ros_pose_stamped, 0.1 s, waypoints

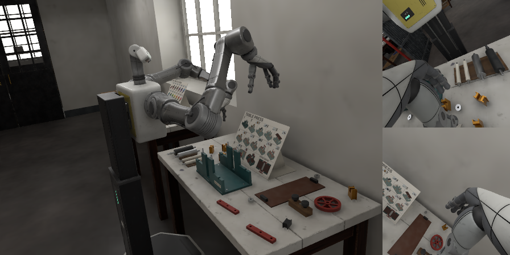R 398 -546 540, 0 0 -100, 100 0 0, 104, tips 9 -10 133, 25 112 135, 7 113 135, -11 113 131. L 569 76 220, -1 1 -100, 96 27 0, 55, tips 13 -15 134, 25 -86 136, 6 -86 136, -11 -87 131. Base. Camera -409 -1517 794, 41 86 -31, 88 -46 -11
right_pose: {position: {x: 0.3975, y: -0.5457, z: 0.5399}, orientation: {x: -0.707, y: -0.707, z: 0.000, w: 0.001}}
right_gripper: {position: 0.1037}
right_thumb: {thumb_x: 0.0088, thumb_y: -0.0099, thumb_z: 0.1331}
right_index: {index_x: 0.0249, index_y: 0.1122, index_z: 0.1349}
right_middle: {middle_x: 0.0065, middle_y: 0.1127, middle_z: 0.1353}
right_ring: {ring_x: -0.0114, ring_y: 0.1131, ring_z: 0.1314}
left_pose: {position: {x: 0.5688, y: 0.0764, z: 0.2202}, orientation: {x: -0.605, y: -0.796, z: -0.002, w: 0.005}}
left_gripper: {position: 0.0546}
left_thumb: {thumb_x: 0.0128, thumb_y: -0.0153, thumb_z: 0.1342}
left_index: {index_x: 0.0247, index_y: -0.0860, index_z: 0.1357}
left_middle: {middle_x: 0.0063, middle_y: -0.0862, middle_z: 0.1357}
left_ring: {ring_x: -0.0112, ring_y: -0.0872, ring_z: 0.1313}
base: {forward: 0.0000, left: 0.0000, turn_left: 0.000}

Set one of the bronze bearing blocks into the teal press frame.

right_pose: {position: {x: 0.3978, y: -0.5458, z: 0.5398}, orientation: {x: -0.707, y: -0.707, z: 0.000, w: 0.001}}
left_pose: {position: {x: 0.5797, y: 0.0817, z: 0.1687}, orientation: {x: -0.382, y: -0.924, z: 0.002, w: -0.002}}
left_gripper: {position: 0.0555}
left_thumb: {thumb_x: 0.0125, thumb_y: -0.0154, thumb_z: 0.1337}
left_index: {index_x: 0.0251, index_y: -0.0860, index_z: 0.1361}
left_middle: {middle_x: 0.0064, middle_y: -0.0864, middle_z: 0.1358}
left_ring: {ring_x: -0.0112, ring_y: -0.0870, ring_z: 0.1313}
